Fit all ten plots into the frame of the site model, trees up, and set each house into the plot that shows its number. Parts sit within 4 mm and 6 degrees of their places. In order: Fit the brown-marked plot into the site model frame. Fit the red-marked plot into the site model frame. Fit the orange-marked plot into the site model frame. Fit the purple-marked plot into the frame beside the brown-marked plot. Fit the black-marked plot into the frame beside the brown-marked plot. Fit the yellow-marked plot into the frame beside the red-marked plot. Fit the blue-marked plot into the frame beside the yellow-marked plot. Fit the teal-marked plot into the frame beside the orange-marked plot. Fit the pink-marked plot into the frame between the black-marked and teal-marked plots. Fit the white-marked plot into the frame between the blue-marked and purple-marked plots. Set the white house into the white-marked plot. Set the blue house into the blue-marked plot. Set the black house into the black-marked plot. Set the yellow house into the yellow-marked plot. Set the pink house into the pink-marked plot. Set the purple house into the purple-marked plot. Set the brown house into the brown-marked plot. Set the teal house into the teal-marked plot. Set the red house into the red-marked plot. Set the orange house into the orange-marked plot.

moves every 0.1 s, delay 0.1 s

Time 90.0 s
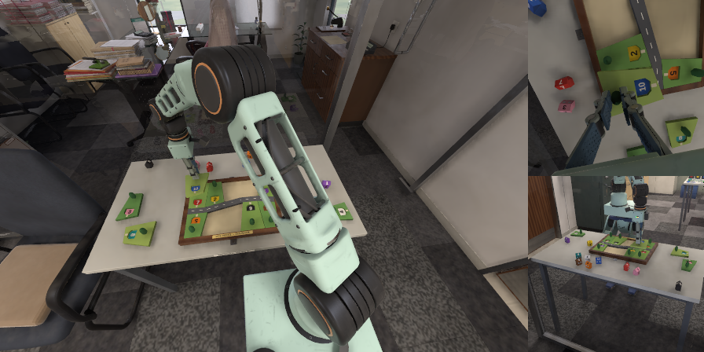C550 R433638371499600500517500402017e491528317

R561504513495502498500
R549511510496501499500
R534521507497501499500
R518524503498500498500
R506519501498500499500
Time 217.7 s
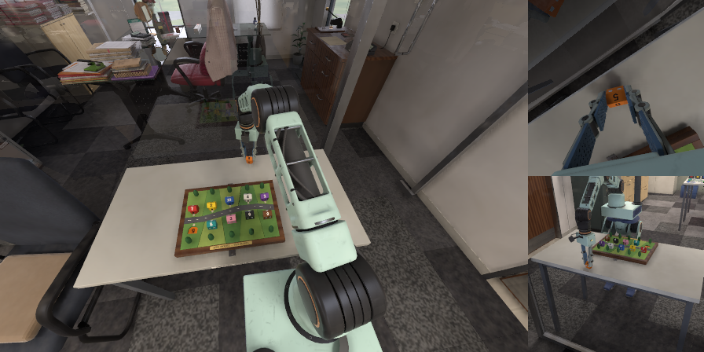C550 R480662419500600502599500483033e505554342

R500481500
R500469500
R498462496499495500500
R494461489499488500500
R488468479499478500500
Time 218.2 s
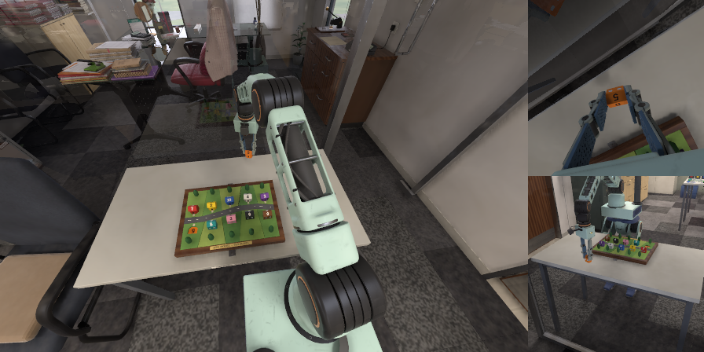C550 R480649418500600502599500486033e506547339

R482479468500468500500
R479490462500462500500
R478496459499459500500
R477499459499458499500
R477500459499458500500
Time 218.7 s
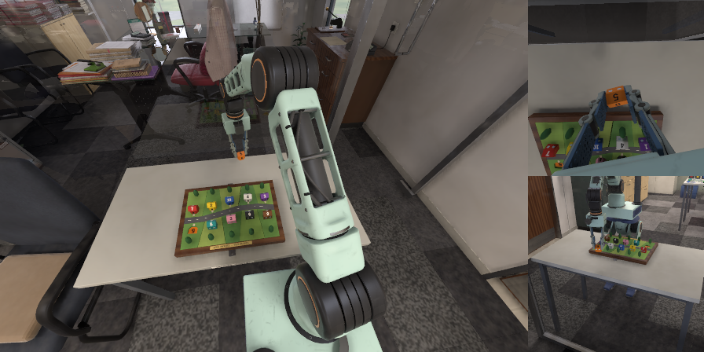C550 R471639401499600502589500545033e507532329

R477500458499459500500
R479500459499459500500
R478500458499458500500
R479500458498459500500
R478500458497459500500e504495496
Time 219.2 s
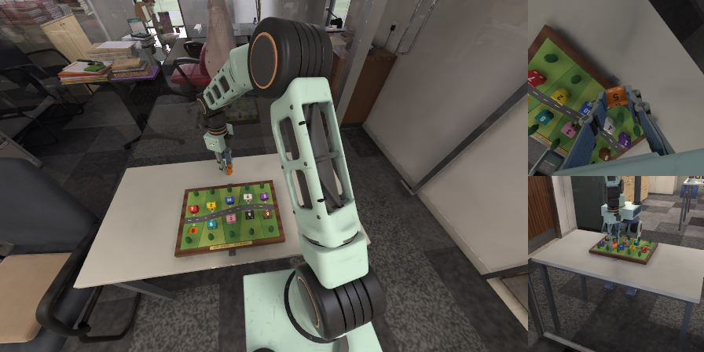C550 R458639378500600501530499595033e508523321

R479500459496459501500e504497499
R480500458496459501500
R479500458496459502500
R479500458496459502500
R480500458496459503500
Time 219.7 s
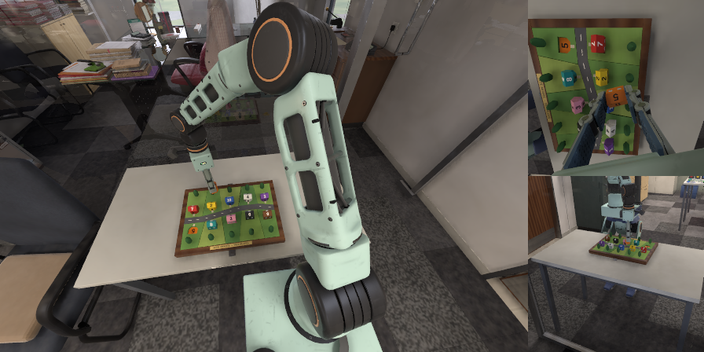C550 R446639354500600496453504588033e508521319

R480500458496459503500
R480500459496459504500
R481503460496460504500
R483507463496463504500
R485515470496471504500
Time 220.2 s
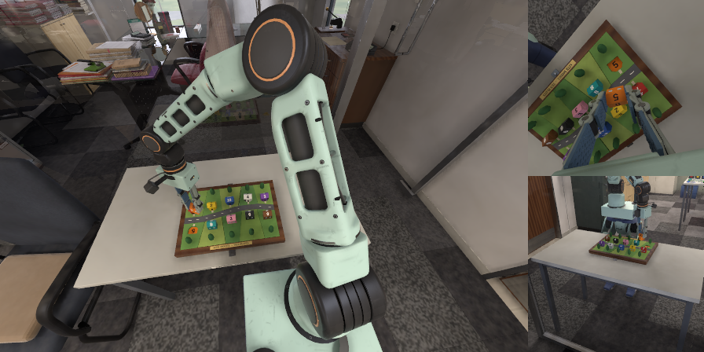C550 R437640333501600490406504535033e506523320

R490524480496481503500
R495525490497490502500
R499518497
R500510500
hold
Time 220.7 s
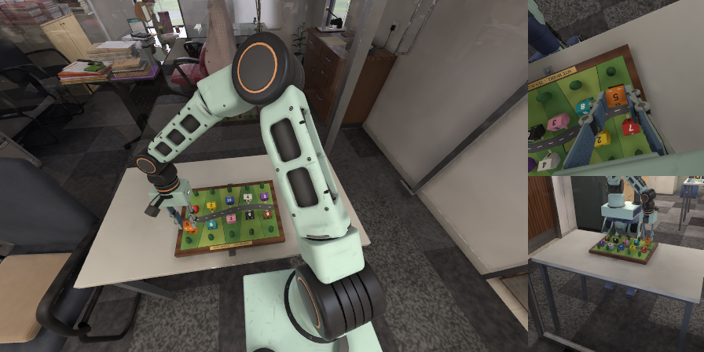C550 R431650321501599485400500495033e501530325

hold
hold
hold
R500505500
R500510500499500499500
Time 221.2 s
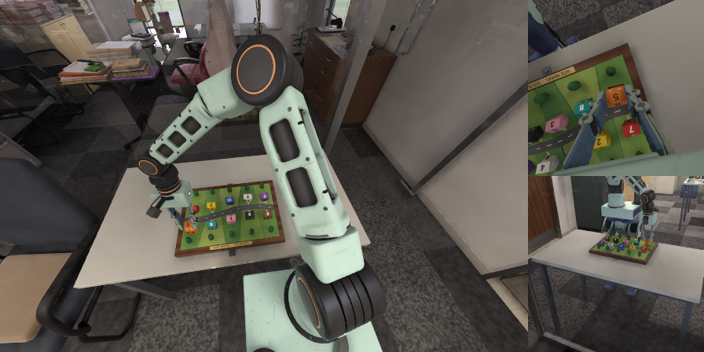C550 R431652322501599485400500496033e501531326

R500511500
R499508500500500500500
R500504500
R500502501
R500501502501500500500
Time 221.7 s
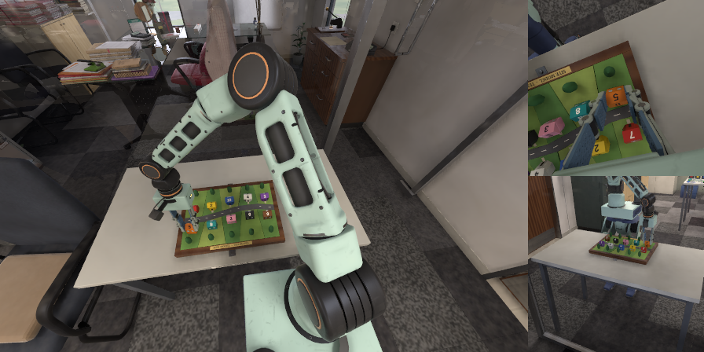C550 R431656322501599484400501495033e499534327

R500501502502500500500
R501502500507500500500
R501503498511500501500
R500503498510500501500
R500503499506500500500
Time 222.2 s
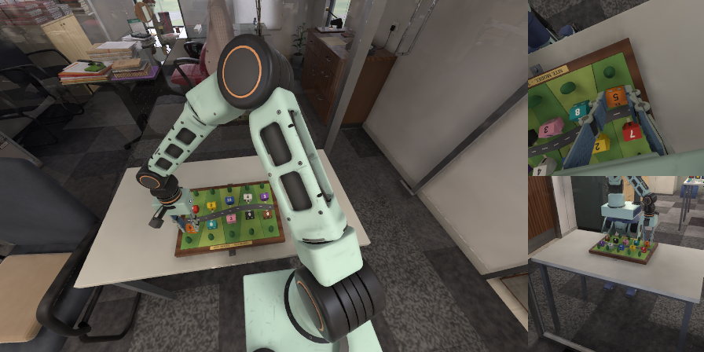C550 R431657321500600496400500495033e497530323

R500502500
R500501500501500500500
hold
hold
R500500501500500500513
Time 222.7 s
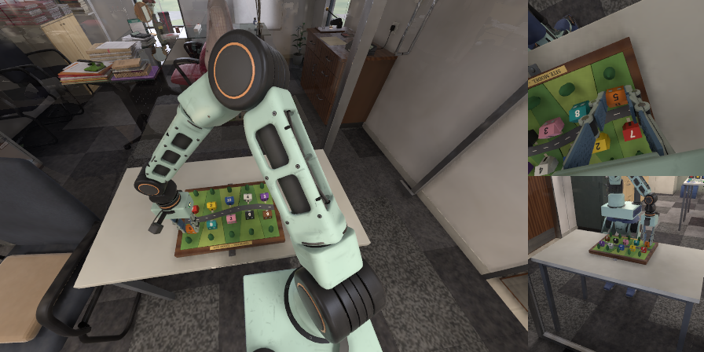C550 R431658321500600500400500495033e495528319

hold
hold
hold
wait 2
R500495500
R500487500
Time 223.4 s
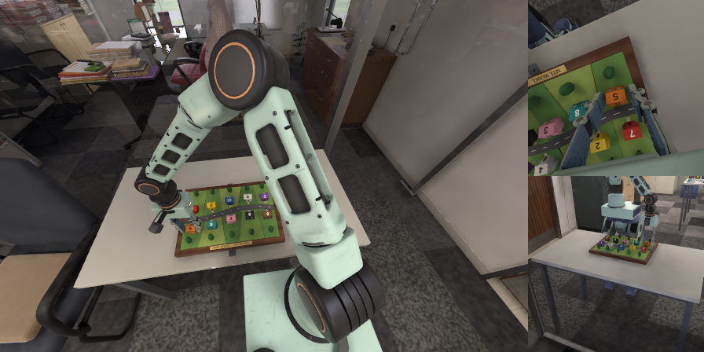C550 R431658321500600500400500495046e495528319

R500475500
R501464501
R507452503
R516447505
R532453508501500500500
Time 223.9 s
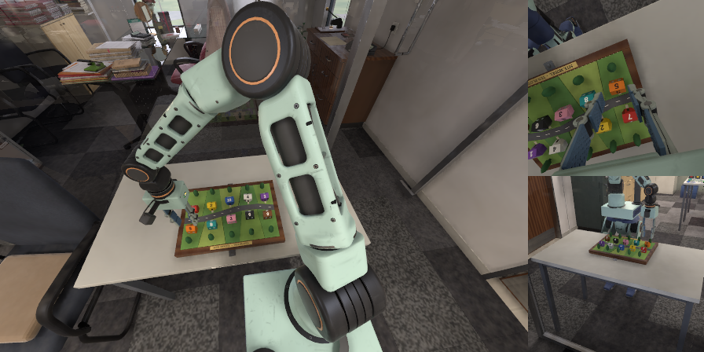C550 R432642321500600500400500495046e503520314

R545463512
R554472515500499499500
R557479516
R556483515499499499500
R552485514499499499500
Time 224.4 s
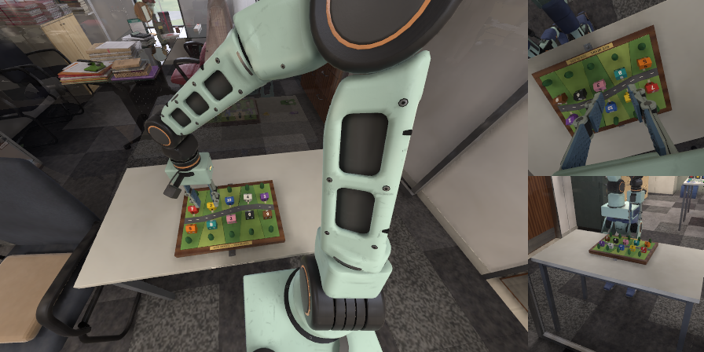C550 R456622328500600501400500494046e524505297

R544487512
R535490509500499499500
R523493506
R514496504
R506498502
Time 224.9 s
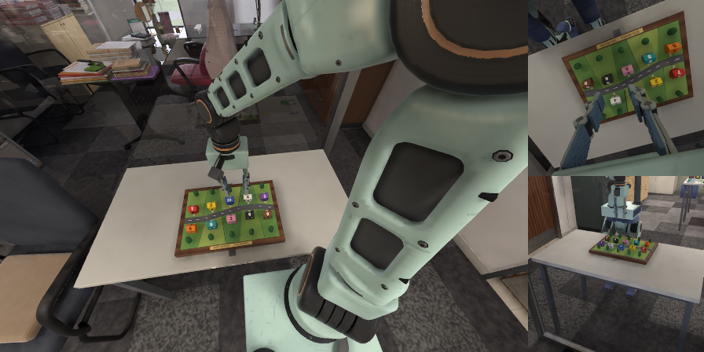C550 R478615334500600501400500493046e529500279

hold
hold
hold
hold
hold
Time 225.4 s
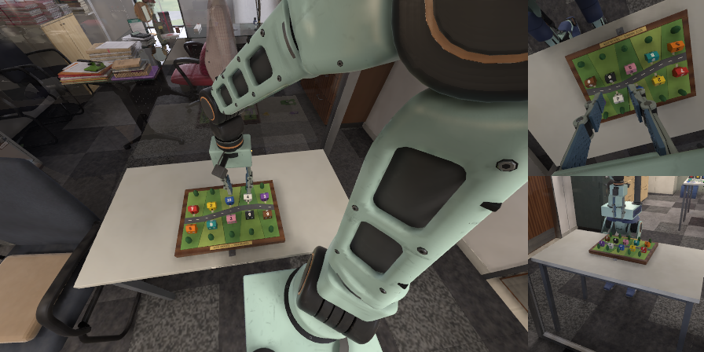C550 R479615335501600501400501493046e529500277

hold
hold
hold
hold
hold
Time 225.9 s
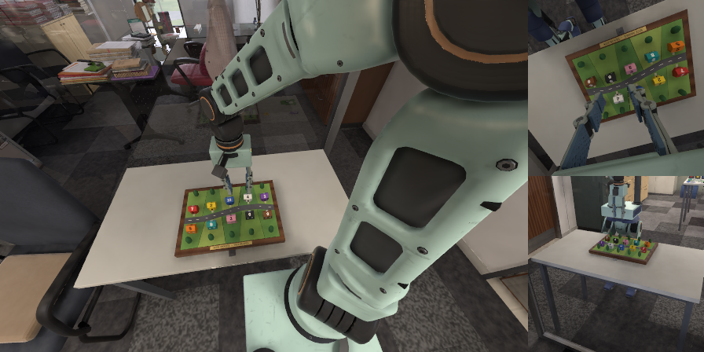C550 R479615335501600501400501493046e529500277

done
